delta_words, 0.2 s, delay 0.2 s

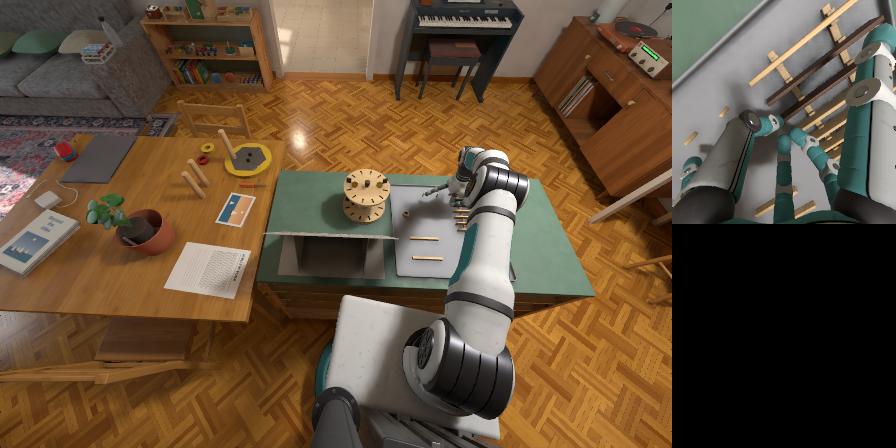R 521 879 646, 15 99 -4, -4 -4 -100, 14, tips 0 -14 146, 110 -35 132, 9 12 147, -9 12 147, -112 -36 129. Base. Camera 935, 0 86 51, 100 0 0

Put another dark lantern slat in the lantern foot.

R right 11 down 22 near 1 close 1t500500500i504499496m500500500r500500500l500500500
